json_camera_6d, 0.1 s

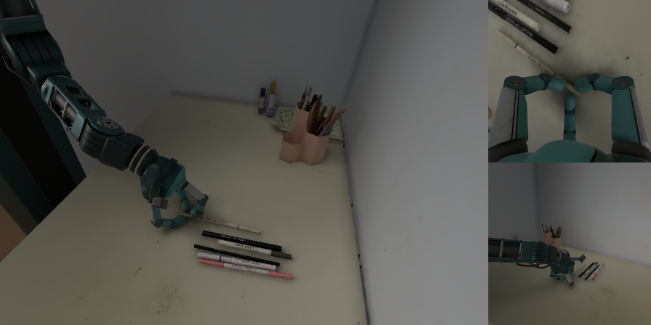R -124 122 588, 36 77 52, -90 14 41, 19, tips 0 -18 136, 15 9 136, -15 9 136. Camera 479, 5 -77 -64
{"arm": {"position": [-0.124, 0.122, 0.588], "rotation": [-0.240, 0.616, -0.751, -0.902, 0.145, 0.407], "gripper": 0.019, "thumb": [0.000, -0.018, 0.136], "index": [0.015, 0.009, 0.136], "middle": [-0.015, 0.009, 0.136]}}

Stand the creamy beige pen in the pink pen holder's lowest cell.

{"arm": {"position": [-0.121, 0.124, 0.589], "rotation": [-0.240, 0.616, -0.751, -0.902, 0.144, 0.407], "gripper": 0.020, "thumb": [0.000, -0.018, 0.137], "index": [0.016, 0.009, 0.137], "middle": [-0.016, 0.009, 0.137]}}
